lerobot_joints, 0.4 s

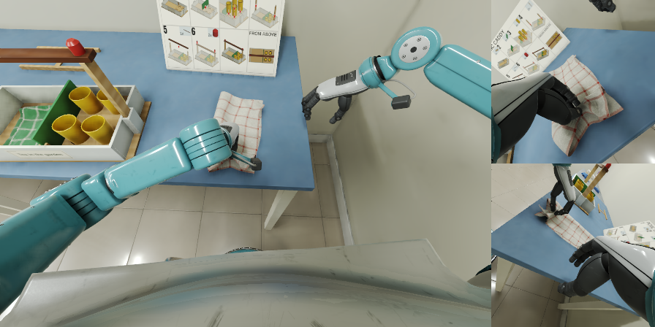R joints 66 59 -61 101 96 -63 -37, 491 -240 82, 0 0 -100, 35 94 0, 51, tips 15 14 125, 21 79 126, 4 79 125. L joints 49 17 -67 119 12 -99 62, 428 11 31, 0 0 -100, -98 18 0, 1, tips 16 -40 122, 21 -55 124, 4 -57 124. Torso joints 272. Base. Camera 146 -5 488, 47 -4 -88, -8 -100 0
{"right_j1.pos": 66.2, "right_j2.pos": 59.4, "right_j3.pos": -60.5, "right_j4.pos": 100.9, "right_j5.pos": 96.0, "right_j6.pos": -63.0, "right_j7.pos": -37.3, "right_grip.pos": 53, "right_thumb_x.pos": 14.9, "right_thumb_y.pos": 13.8, "right_thumb_z.pos": 124.8, "right_index_x.pos": 20.9, "right_index_y.pos": 79.4, "right_index_z.pos": 125.6, "right_middle_x.pos": 4.3, "right_middle_y.pos": 79.4, "right_middle_z.pos": 125.4, "left_j1.pos": 49.2, "left_j2.pos": 17.0, "left_j3.pos": -67.0, "left_j4.pos": 119.5, "left_j5.pos": 12.3, "left_j6.pos": -98.9, "left_j7.pos": 62.2, "left_grip.pos": 1, "left_thumb_x.pos": 16.0, "left_thumb_y.pos": -39.9, "left_thumb_z.pos": 122.4, "left_index_x.pos": 20.7, "left_index_y.pos": -55.3, "left_index_z.pos": 124.1, "left_middle_x.pos": 4.2, "left_middle_y.pos": -56.9, "left_middle_z.pos": 124.2, "t1.pos": 272.4, "forward.pos": 0.0, "left.pos": 0.0, "turn_left.pos": 0.0}

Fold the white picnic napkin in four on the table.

{"right_j1.pos": 66.2, "right_j2.pos": 59.4, "right_j3.pos": -60.5, "right_j4.pos": 100.8, "right_j5.pos": 96.0, "right_j6.pos": -63.0, "right_j7.pos": -37.4, "right_grip.pos": 52, "right_thumb_x.pos": 15.0, "right_thumb_y.pos": 13.9, "right_thumb_z.pos": 124.8, "right_index_x.pos": 20.8, "right_index_y.pos": 79.3, "right_index_z.pos": 125.3, "right_middle_x.pos": 4.3, "right_middle_y.pos": 79.3, "right_middle_z.pos": 125.4, "left_j1.pos": 53.1, "left_j2.pos": 14.7, "left_j3.pos": -63.8, "left_j4.pos": 117.3, "left_j5.pos": 15.3, "left_j6.pos": -100.6, "left_j7.pos": 59.9, "left_grip.pos": 1, "left_thumb_x.pos": 17.0, "left_thumb_y.pos": -49.9, "left_thumb_z.pos": 119.4, "left_index_x.pos": 20.4, "left_index_y.pos": -47.4, "left_index_z.pos": 121.8, "left_middle_x.pos": 4.2, "left_middle_y.pos": -54.5, "left_middle_z.pos": 123.4, "t1.pos": 272.5, "forward.pos": 0.0, "left.pos": 0.1, "turn_left.pos": 0.0}
